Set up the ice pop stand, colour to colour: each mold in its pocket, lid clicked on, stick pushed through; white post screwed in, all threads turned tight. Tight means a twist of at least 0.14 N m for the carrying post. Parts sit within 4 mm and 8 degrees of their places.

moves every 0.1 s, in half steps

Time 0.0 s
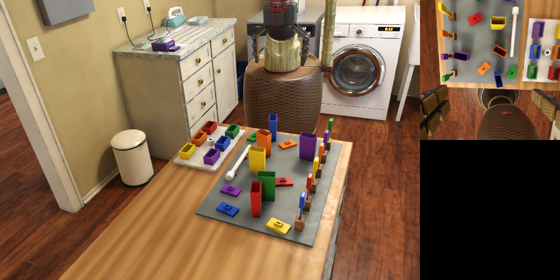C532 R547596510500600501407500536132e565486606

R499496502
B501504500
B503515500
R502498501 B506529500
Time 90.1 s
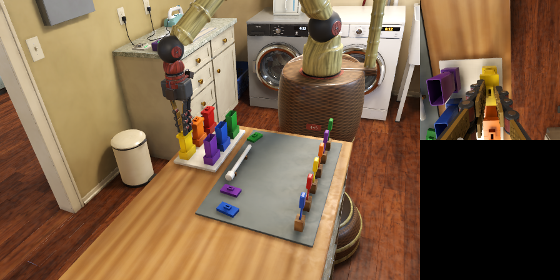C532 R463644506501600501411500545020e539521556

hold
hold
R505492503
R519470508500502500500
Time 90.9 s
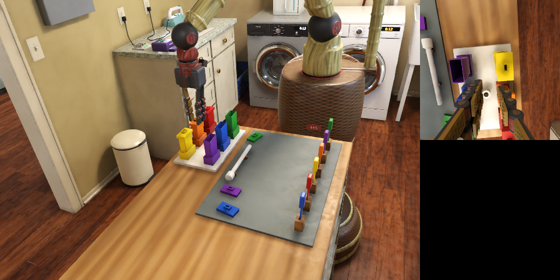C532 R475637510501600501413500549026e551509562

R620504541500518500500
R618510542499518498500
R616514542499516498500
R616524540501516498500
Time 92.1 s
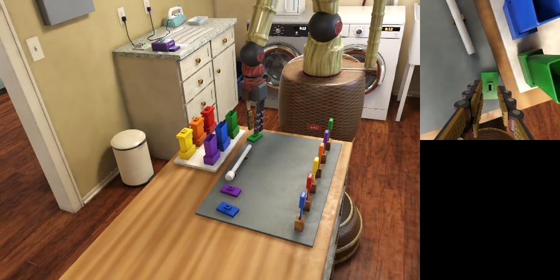C532 R527661528501600501428500570026e570503566

R503496503
hold
hold
hold
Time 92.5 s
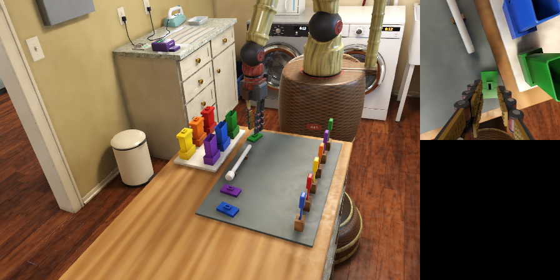C532 R527661528501600501428500570026e570503566

R500496500
hold
hold
hold
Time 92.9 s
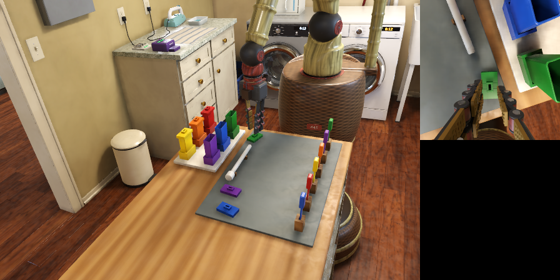C532 R527661528501600501428500570026e570503566

R502514501
R502528501
R502530501
R500520500
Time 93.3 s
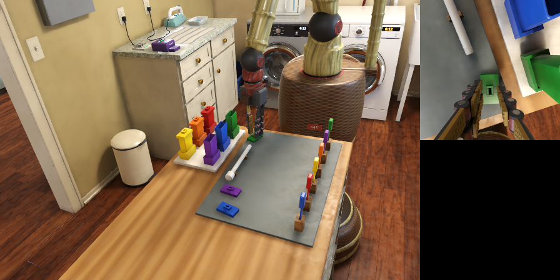C532 R527666528501600501428500570026e567506564

R502508501
hold
hold
hold
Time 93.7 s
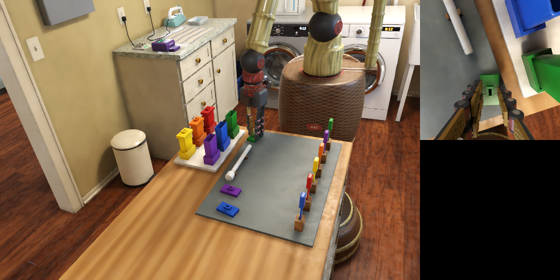C532 R527667528501600501428500570026e566507563

R501498502500500500474
hold
hold
hold
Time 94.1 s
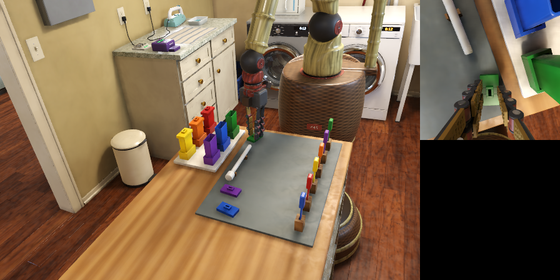C532 R527667528501600501428500570024e566507563

hold
hold
hold
hold
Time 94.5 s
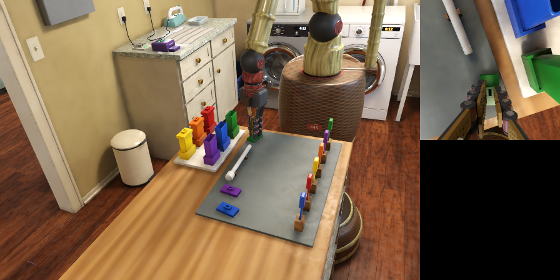C532 R527667528501600501428500570013e566507563

R502490499
R502456501
R499418502500498500500
R490388509501490504500
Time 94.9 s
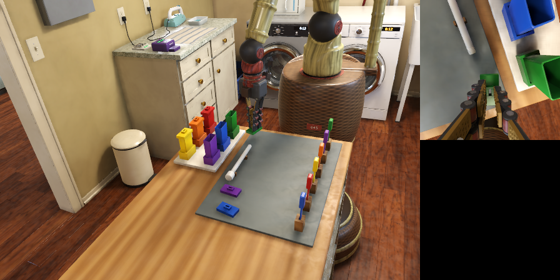C532 R526656528500600500427500569013e571502568

R475380515502478508500
R441400526503468512500
R412434533504462514500
R415480530503470510500
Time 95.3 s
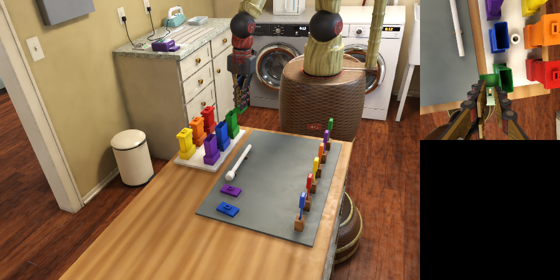C532 R515638533493600500415494552013e579494578

R438512522502482508500
R469516514
hold
hold
